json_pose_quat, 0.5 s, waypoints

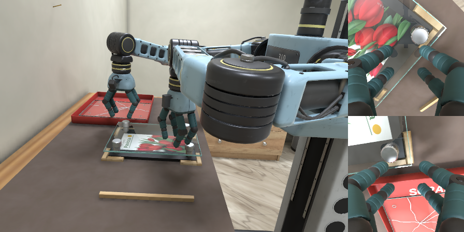R 560 -114 834, 0 0 -100, 99 -13 0, 41, tips 19 -31 131, 19 26 131, -19 26 131, -19 -26 131. L 379 61 835, 0 0 -100, -56 83 0, 35, tips 19 26 131, 19 -26 131, -19 -26 131, -19 26 131. Base. Camera 411 653 1118, -3 -94 -35, -100 1 7
{"right": {"position": [0.560, -0.114, 0.834], "rotation": [0.003, 0.752, 0.659, -0.001], "gripper": 0.041, "thumb": [0.019, -0.031, 0.131], "index": [0.019, 0.026, 0.131], "middle": [-0.019, 0.026, 0.131], "ring": [-0.019, -0.026, 0.131]}, "left": {"position": [0.379, 0.061, 0.835], "rotation": [0.002, -0.294, 0.956, -0.001], "gripper": 0.035, "thumb": [0.019, 0.026, 0.131], "index": [0.019, -0.026, 0.131], "middle": [-0.019, -0.026, 0.131], "ring": [-0.019, 0.026, 0.131]}, "base": [0.000, 0.000, 0.000]}

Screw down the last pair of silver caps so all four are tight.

{"right": {"position": [0.533, -0.096, 0.835], "rotation": [0.001, 0.797, 0.605, -0.002], "gripper": 0.036, "thumb": [0.019, -0.026, 0.131], "index": [0.019, 0.025, 0.131]}, "left": {"position": [0.348, 0.076, 0.837], "rotation": [0.002, -0.547, 0.837, -0.001], "index": [0.019, -0.025, 0.131], "ring": [-0.019, 0.027, 0.131]}}
